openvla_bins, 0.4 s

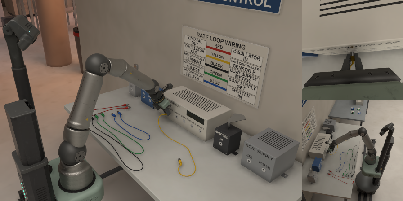R 89 67 1607, 38 61 69, 59 41 -69, 13. Base. Camera 846, 0 -89 -46

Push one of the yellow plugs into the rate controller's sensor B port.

128 128 128 128 128 128 55 128 128 128
